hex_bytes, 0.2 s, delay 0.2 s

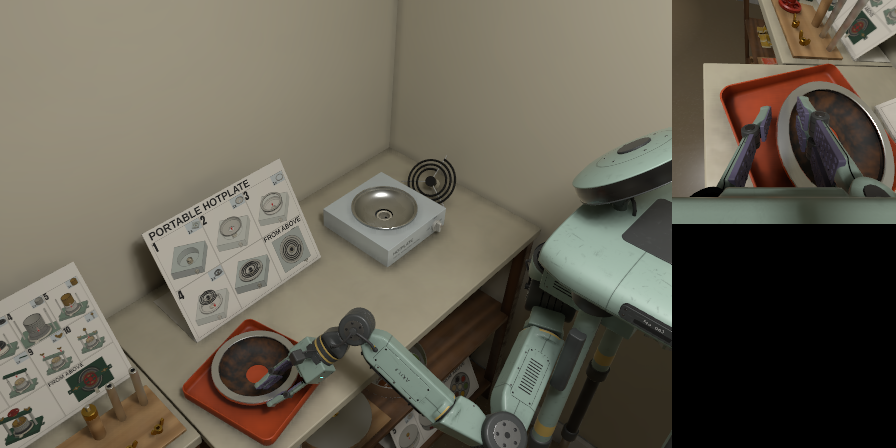R -147 1194 813, -76 62 -22, -47 -27 84, 32. Camera 1256, 0 66 75, 100 1 0

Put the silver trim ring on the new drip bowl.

7E87FB813800800800BBE
